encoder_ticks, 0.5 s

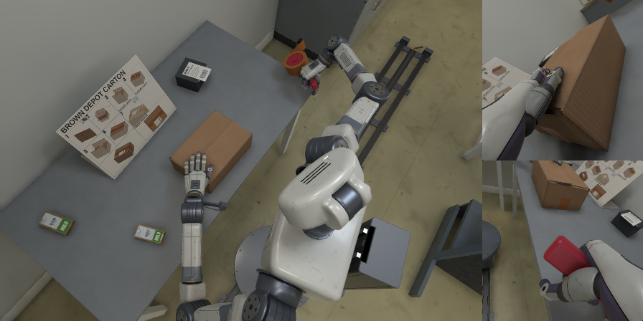R joints 132 114 -132 55 116 -95 -89, 200 -681 97, -15 22 -96, 77 63 2, 0, tips 38 31 123, 19 33 76, 5 32 75, -8 27 72, -19 28 73. L joints 30 20 -61 105 37 -44 -1, 446 -113 65, 16 -32 -93, -39 85 -36, 31, tips 56 -104 74, 27 -147 91, 4 -153 101, -17 -145 97, -40 -123 85. Torso joints 718. Base. Camera 167 217 1227, 14 -37 -92, -91 -40 3
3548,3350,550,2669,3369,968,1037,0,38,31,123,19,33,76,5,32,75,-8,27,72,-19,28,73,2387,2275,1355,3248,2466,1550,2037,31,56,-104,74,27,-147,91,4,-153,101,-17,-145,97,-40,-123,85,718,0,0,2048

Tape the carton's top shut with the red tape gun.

3440,3124,639,2641,3178,1099,1569,0,38,32,123,19,34,74,5,33,71,-9,29,68,-16,28,70,2395,2270,1347,3237,2471,1525,2038,16,56,-104,75,27,-142,98,7,-139,115,-17,-143,100,-40,-123,85,718,0,0,2048
